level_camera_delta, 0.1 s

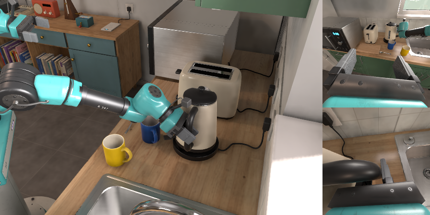R 92 632 688, 74 56 -36, -37 -11 -92, 24. L -498 417 1095, 98 16 -14, -17 20 -96, 94. Camera 787, -1 60 80, 100 1 0

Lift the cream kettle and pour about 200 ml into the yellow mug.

R499465501505500497476 L500500500
